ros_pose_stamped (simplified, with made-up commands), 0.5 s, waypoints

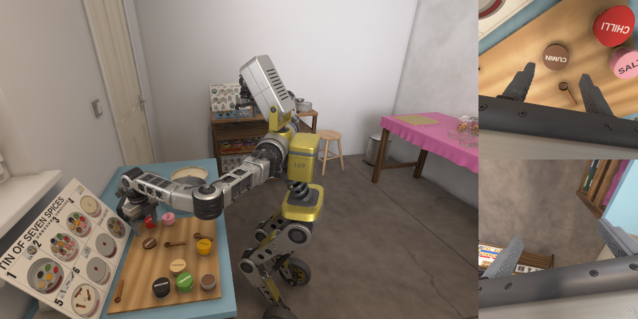R 330 -340 1077, 0 0 -100, 53 85 0, 110. L 411 493 892, 0 -1 -100, -21 -98 1, 66. Base. Camera -204 1027 1508, 36 -83 -43, -92 -38 -4
right_pose: {position: {x: 0.3298, y: -0.3399, z: 1.0774}, orientation: {x: 0.273, y: 0.962, z: 0.000, w: 0.001}}
right_gripper: {position: 0.1100}
left_pose: {position: {x: 0.4107, y: 0.4927, z: 0.8919}, orientation: {x: 0.995, y: -0.103, z: -0.002, w: 0.003}}
left_gripper: {position: 0.0658}
base: {forward: 0.0000, left: 0.0000, turn_left: 0.000}

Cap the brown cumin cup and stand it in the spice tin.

right_pose: {position: {x: 0.3298, y: -0.3399, z: 1.0770}, orientation: {x: 0.273, y: 0.962, z: 0.000, w: 0.001}}
left_pose: {position: {x: 0.4113, y: 0.4963, z: 0.8261}, orientation: {x: 0.995, y: -0.103, z: -0.001, w: -0.001}}
